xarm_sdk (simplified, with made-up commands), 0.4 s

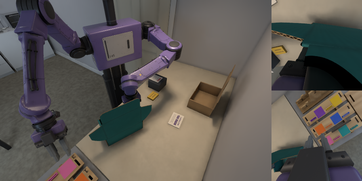R 565 -443 242, 48 0 -88, -1 -100 0, 30. L 432 -84 129, 0 1 -100, -5 -100 -1, 48. Base. Camera 877 -267 725, -67 32 -68, 48 88 -6
right.set_servo_cartesian([565.4, -443.0, 241.5, -179.9, -28.5, -0.4])
right.set_gripper_position(269)
left.set_servo_cartesian([432.3, -84.1, 128.7, -179.5, 0.2, -2.8])
left.set_gripper_position(430)
base.move(0.0, 0.0, 0.0)

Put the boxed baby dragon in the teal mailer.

right.set_servo_cartesian([565.2, -442.9, 241.5, -179.8, -28.4, -0.4])
left.set_servo_cartesian([436.3, -121.3, 128.8, -180.2, 0.1, 0.1])
left.set_gripper_position(401)
